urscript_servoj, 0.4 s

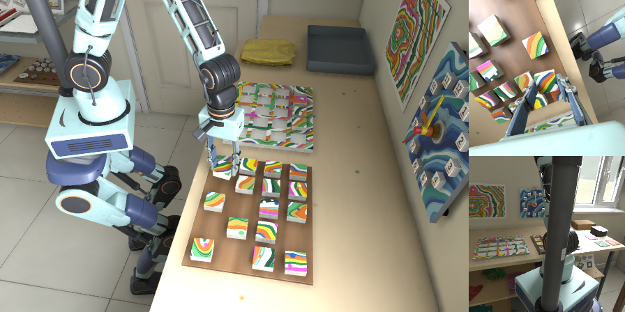R joints 1 24 -41 121 24 42 -117, 350 -241 75, 1 0 -100, -86 51 -1, 47. Torso joints 298. Camera 270 -843 712, 13 70 -70, 98 -18 -1
servoj([0.0261, 0.4192, -0.7200, 2.1177, 0.4110, 0.7371, -2.0442])
rq_move(169)
set_torso([0.298])

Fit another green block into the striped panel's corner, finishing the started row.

servoj([-0.1892, 0.5421, -0.8697, 1.9947, 0.5535, 0.8553, -1.3710])
rq_move(183)
